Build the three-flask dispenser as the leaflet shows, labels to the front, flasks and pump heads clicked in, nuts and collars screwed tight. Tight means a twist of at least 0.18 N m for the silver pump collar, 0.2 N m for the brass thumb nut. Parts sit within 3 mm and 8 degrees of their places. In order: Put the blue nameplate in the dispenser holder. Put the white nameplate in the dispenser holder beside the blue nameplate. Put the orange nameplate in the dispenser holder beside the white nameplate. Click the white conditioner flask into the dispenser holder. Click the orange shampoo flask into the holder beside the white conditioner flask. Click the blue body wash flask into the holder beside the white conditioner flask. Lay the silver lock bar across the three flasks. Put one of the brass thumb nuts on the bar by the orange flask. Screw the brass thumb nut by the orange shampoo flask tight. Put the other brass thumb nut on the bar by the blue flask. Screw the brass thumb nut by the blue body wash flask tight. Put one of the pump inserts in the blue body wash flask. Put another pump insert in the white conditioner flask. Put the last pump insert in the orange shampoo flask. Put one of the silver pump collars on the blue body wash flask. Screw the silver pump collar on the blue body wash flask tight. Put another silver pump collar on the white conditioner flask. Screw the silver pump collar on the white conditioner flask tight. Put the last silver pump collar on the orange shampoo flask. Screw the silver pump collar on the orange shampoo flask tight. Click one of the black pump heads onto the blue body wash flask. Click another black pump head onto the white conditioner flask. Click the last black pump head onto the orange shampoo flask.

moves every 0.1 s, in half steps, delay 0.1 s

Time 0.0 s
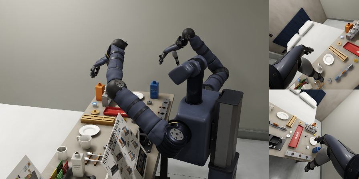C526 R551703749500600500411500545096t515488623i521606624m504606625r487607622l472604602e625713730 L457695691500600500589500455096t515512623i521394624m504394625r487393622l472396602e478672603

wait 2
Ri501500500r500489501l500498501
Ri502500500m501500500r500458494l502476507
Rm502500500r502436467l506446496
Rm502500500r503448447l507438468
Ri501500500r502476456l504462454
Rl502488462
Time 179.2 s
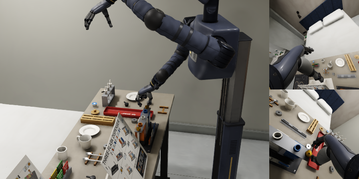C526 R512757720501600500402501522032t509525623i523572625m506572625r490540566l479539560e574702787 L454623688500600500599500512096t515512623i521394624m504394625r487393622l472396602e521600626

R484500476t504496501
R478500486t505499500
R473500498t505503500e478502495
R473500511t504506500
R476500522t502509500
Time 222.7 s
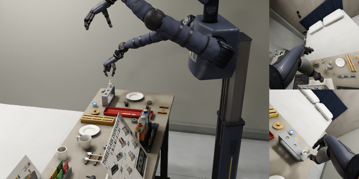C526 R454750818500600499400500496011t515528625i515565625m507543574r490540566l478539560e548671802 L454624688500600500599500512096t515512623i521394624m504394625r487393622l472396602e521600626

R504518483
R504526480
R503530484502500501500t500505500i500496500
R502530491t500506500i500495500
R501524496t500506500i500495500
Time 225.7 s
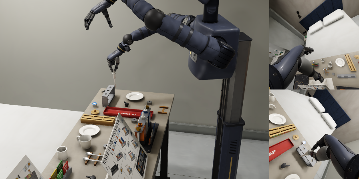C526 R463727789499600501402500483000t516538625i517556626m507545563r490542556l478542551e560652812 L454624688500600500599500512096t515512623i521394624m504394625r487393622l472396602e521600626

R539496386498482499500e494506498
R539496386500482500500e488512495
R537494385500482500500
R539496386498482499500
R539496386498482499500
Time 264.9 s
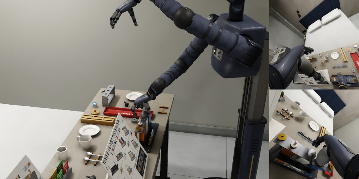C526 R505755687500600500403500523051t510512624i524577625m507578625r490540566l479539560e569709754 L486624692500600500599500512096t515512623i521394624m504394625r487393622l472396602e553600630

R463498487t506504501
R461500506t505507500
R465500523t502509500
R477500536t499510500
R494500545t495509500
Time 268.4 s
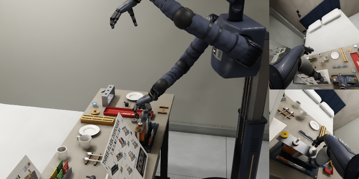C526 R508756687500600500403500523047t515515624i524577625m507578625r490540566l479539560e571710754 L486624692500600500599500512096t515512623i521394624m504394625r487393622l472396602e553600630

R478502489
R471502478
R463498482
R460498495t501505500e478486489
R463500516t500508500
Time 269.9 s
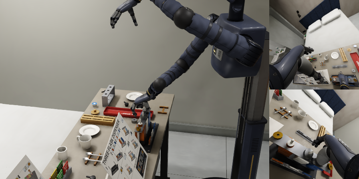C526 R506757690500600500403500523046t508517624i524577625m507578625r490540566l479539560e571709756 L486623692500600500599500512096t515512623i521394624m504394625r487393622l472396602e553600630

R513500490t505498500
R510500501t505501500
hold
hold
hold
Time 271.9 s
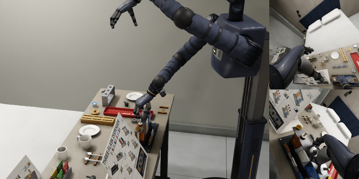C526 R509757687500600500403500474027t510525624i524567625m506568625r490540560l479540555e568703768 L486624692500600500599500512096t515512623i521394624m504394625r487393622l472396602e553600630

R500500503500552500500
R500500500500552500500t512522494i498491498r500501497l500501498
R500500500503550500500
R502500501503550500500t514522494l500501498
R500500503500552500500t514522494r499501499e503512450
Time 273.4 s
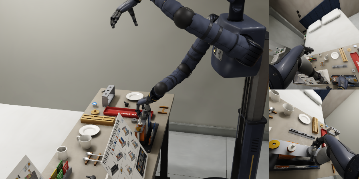C526 R509757689500600500416500555023t509527623i524568625m505563624r490543556l478542551e573712744 L486623692500600500599500512096t515512623i521394624m504394625r487393622l472396602e553600630

R496498492t502497500i500503500m500503500
R496496492t502496500i500504500m500504500
Rt505493501i500506500m500510501r500498504l501498503
Rt507494501i500504500m501511501r500499503l500499503
Rt505496501m501508501r500498507l501498505
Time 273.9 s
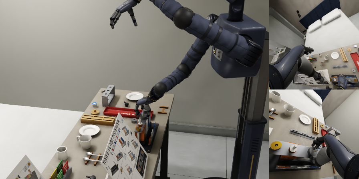C526 R508757688500600500416500555038t511520624i524574626m505572625r490542558l478541553e572712743 L486624692500600500599500512096t515512623i521394624m504394625r487393622l472396602e553600630

Rt502500500m501502500l500499503
R500500500500494500500m500499500r500500504l500500502
R500500500500462500500t500501500r500500502l500500502
R500502500500426500500t500505500i500496500m500497500r500500503l501499503e493482580
R502502501500410500500t500511500i500489500m500489500l501499503
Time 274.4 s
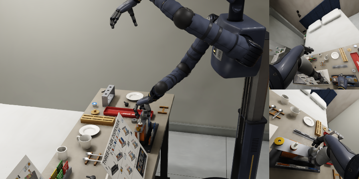C526 R508757687500600500410500544042t515518624i524575625m506576625r490541564l478540557e572712747 L486624691500600500599500512096t515512623i521394624m504394625r487393622l472396602e553600630

R502500501500414500500t501505500i500497500m500498500r500500501
R502498501500446500500t501511498i499496499m500496499r500500498l500501498
R500498500497480500500t501517495i499494497m500496497r500500497l501500497
Rt500515496i499493498r500500497l501500497
R498498499t500515496i499492498m500494498r500500497l501501498
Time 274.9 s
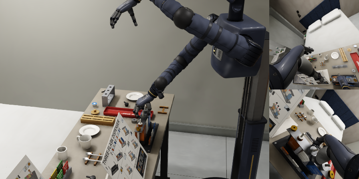C526 R509757688500600500401500488029t516526624i523570625m506569624r490540564l479539557e570706763 L486624692500600500599500512096t515512623i521394624m504394625r487393622l472396602e553600630

R498498499500500500500t500516495i499492498r500500497l501500498
R498498499500502500500t500519495i499489498m500492498l500500498
R498498499500518500500r500500497l500500498
R498498499500536500500l500500498e503514469
R500498500500546500500
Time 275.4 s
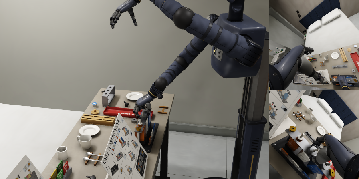C526 R509757688500600500400500494028t515526624i524569625m506569624r490540560l479540554e571707762 L486624692500600500599500512096t515512623i521394624m504394625r487393622l472396602e553600630

R499498502502548501500t504520495r500501497l500501498
R500498503502546501500
R500498503500546500500t509520495i498492498m499492498
R499498502500548500500t511520495r500501499l500501499e500508450
R500498500500544500500
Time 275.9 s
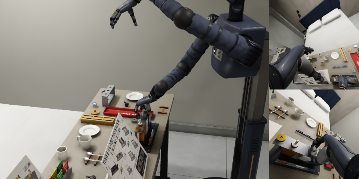C526 R508757688500600499408500540026t508526624i524568625m506568624r490541557l478541552e572711750 L486624692500600500599500512096t515512623i521394624m504394625r487393622l472396602e553600630

R500498497500526500500t513520494i498491497r500502499
R500498497501510498500
R498498496t515519494i498489497
hold
hold
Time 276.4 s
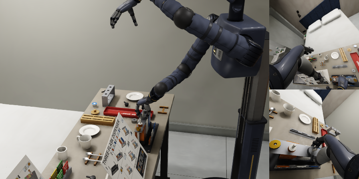C526 R509757688500600500416500555025t509527623i524569625m506566624r490543556l478542551e573712744 L486624692500600500599500512096t515512623i521394624m504394625r487393622l472396602e553600630

hold
R495500493t511514497i498491498m500497499
R495500493499500502500t504505499i499497499m500499499
Rt500499500i500501500m500501500
Rt501498500i500503500m500502500
R498498493t502497500i500504500m500504500
R500496494t502497500i500505500m500505500
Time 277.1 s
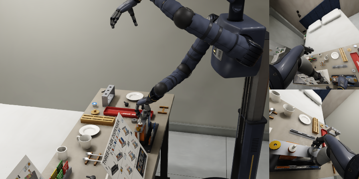C526 R508757688499600500416499555030t507524623i524570625m506567624r490543556l478542551e573712743 L486624692500600500599500512096t515512623i521394624m504394625r487393622l472396602e553600630

Rt505495500m500506501r500498504l500499504
Rt505495501m500505501r500499503l500499503
Rt504497501r500498507l501498506
Rm500502501r500500504l500499503
R500500500500494500500t501501500i499501500r500500504l500500503
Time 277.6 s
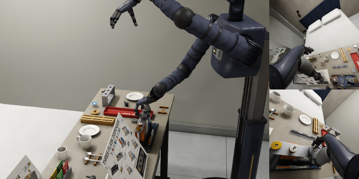C526 R508757688500600500416500555041t514518624i524575625m506574625r490541561l478540556e572712743 L486624692500600500599500512096t515512623i521394624m504394625r487393622l472396602e553600630

R500500500500462500500r500500502l500500502
R500502500500426500500t501505500i500497500m500496500r500499503l501499503e493482580
R502502501500410500500t501508500i500492500m500493500l501499502
R500500503500414500500t501506499i500498500m500497499
R502498501500446500500t501512497i499496499m500495498r500500498l500501498
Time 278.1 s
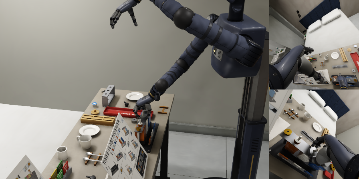C526 R508757687500600500400500504032t515523624i524570625m506570625r490540566l479539559e571709757 L486624692500600500599500512096t515512623i521394624m504394625r487393622l472396602e553600630

R500498500500480500500t501518495i499494498m500493497r500500497l501500497
Rt501518495i499492498l501500497
Rt501518496i499491499m500492498r500500497l501501497
Rt501519495m500492498r500500497l500500498
R498498499497502500500l500500498
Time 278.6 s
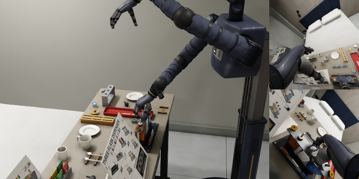C526 R509757688500600501401500488028t516526624i523569625m506568624r490540562l479540555e570706763 L486624692500600500599500512096t515512623i521394624m504394625r487393622l472396602e553600630

R498498499497518500500r500500497l500500498
R498498499500536500500l500501498e503514469
R498500499500546500500
R497500500500548500500t504519495i499492498r499501498l500501498
R499500502501548498500
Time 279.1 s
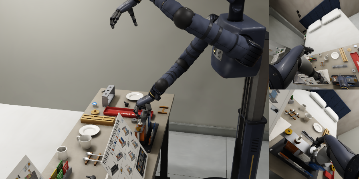C526 R509757687500600499401500515027t510526623i524568625m506569625r491540558l479540553e571709758 L486624692500600500599500512096t515512623i521394624m504394625r487393622l472396602e553600630

R499498502503548500500t510519495m500491497
R500498500502548501500r500501499l500501499
R498498499500544500500t512520495e499506455
R498498496500528500500
R498498496t514519495i498492498m499494498r500502499
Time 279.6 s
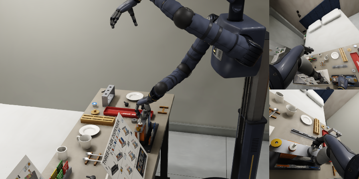C526 R509757688500600500415500553025t508527623i524569625m506566624r490542556l478542551e573712745 L486624692500600500599500512096t515512623i521394624m504394625r487393622l472396602e553600630

Rt515519494m499495498
hold
Rt516519494i498491497
hold
Rt512514496i498493498m500497499
R495500493t504505499i500497500m500499500
Rt500499500i500501500m500501500
Rt500498500i501502500m500502500
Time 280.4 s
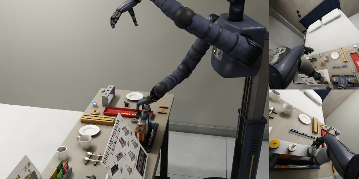C526 R509757689500600500416500554025t510527623i524569625m506565624r490543556l478542551e573712744 L486623692500600500599500512096t515512623i521394624m504394625r487393622l472396602e553600630

Rt501497500i500504500m500504500
Rt502497500i500505500m500505500
R500496497t505495501m500507501r500498504l500498504
Rt506495501r500499503l500499503
Rm501504501r500498507l501498506
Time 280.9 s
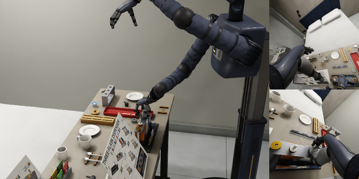C526 R508757688500600500416500555036t510522623i524574625m506571624r490543556l478541551e572712743 L486624692500600500599500512096t515512623i521394624m504394625r487393622l472396602e553600630

Rt502499501r500499504
Rt501500500r500500504l500500503
R500498500r500500502l500500502
R500482500r500500502l500500502
R500460500
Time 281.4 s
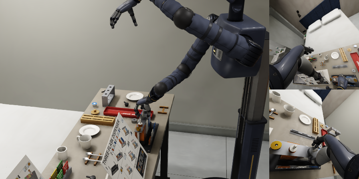C526 R508757688500600500416500555041t515518624i524575625m507575625r490541563l478540558e572712743 L486624692500600500599500512096t515512623i521394624m504394625r487393622l472396602e553600630

R499438504r500500502
R496428515t500496500i500504500m500504500r500499501
R490436533500496500500r500499501e480484533
R485454552501486498500
R478482570501462498500
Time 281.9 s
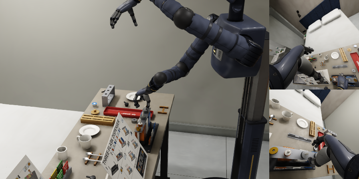C526 R507742691499600500416500554047t515516624i524578625m507578625r490540566l478539559e569710747 L486624692500600500599500512096t515512623i521394624m504394625r487393622l472396602e553600630

R474506580500438500500
R474524593500432500500
R470532600498434499500e528442634
R472542595498430499500e526432621
R473548585497430500500
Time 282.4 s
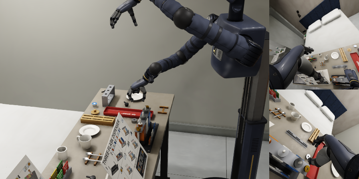C526 R500743714500600501400500506049t515515624i524579625m507579625r490540566l478539559e573700778 L486624692500600500599500512096t515512623i521394624m504394625r487393622l472396602e553600630

R479558568499454502500
R483566554499482502500
R490576536
R492580525
R498584512
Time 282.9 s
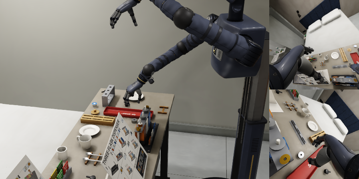C526 R495760731500600500404500471049t515515624i524579625m507579625r490540566l478539559e577692790 L486624692500600500599500512096t515512623i521394624m504394625r487393622l472396602e553600630

R499580504
R500564500
R500544500
R500522500
hold
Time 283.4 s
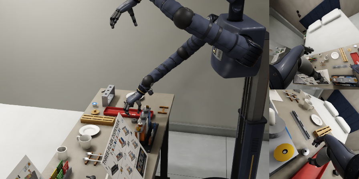C526 R494778732500600500404500471049t515515624i524579625m507579625r490540566l478539559e577699783 L486624692500600500599500512096t515512623i521394624m504394625r487393622l472396602e553600630

hold
hold
R504508493
R504520485
R506528481500498500500
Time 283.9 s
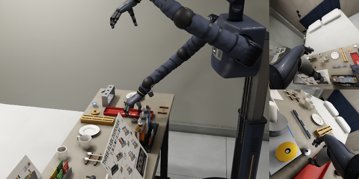C526 R495780732500600500404500471049t515515624i524579625m507579625r490540566l478539559e577699782 L486624692500600500599500512096t515512623i521394624m504394625r487393622l472396602e553600630

R504530483t500505500i500496500m500496500
R503528490t500513500i500488500m500488500
R503524497t500512500
R502514501t500502500i499500500m500499500
Rt501507499i499499500m500499499r500500498l501500499
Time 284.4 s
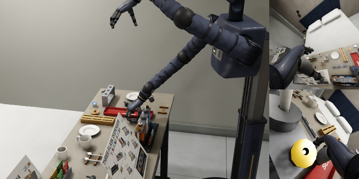C526 R495788729500600500404500470030t515524624i524570625m507570625r490540566l478539559e577703777 L486624692500600500599500512096t515512623i521394624m504394625r487393622l472396602e553600630

Rt502514497i499495499m500496498r500500497l501500497
Rt502517496i499491499m499492498
Rt501515496i499491498m499491498r500500497
Rt501515496i499490498r500500497l500500498
Rm500492498l500500498
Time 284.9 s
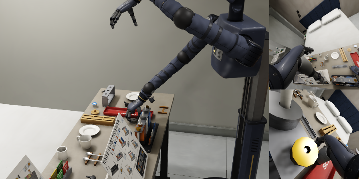C526 R496788729500600500404500470028t515526624i523571625m506570625r490540562l479539556e577703777 L486624692500600500599500512096t515512623i521394624m504394625r487393622l472396602e553600630

Rr500500497l500501498
R500496500i499491498l500501498
R500482500r500501497l500501498
R500462500
R500442497l500501498e498478530
